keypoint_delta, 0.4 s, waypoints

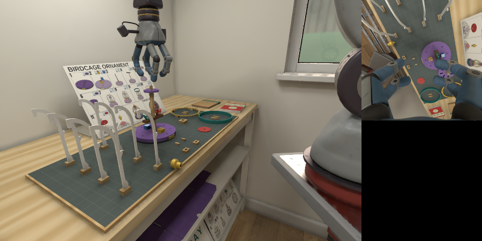R -89 68 612, -1 100 -1, -62 0 78, 57, tips 18 -41 143, 18 32 132, -18 31 131, -18 -31 132. Base. Camera 1105, -1 33 95, 100 2 0

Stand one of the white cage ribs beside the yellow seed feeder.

R505509466504499556502499437t500515488i500487498m500487499r500513499 B500500500
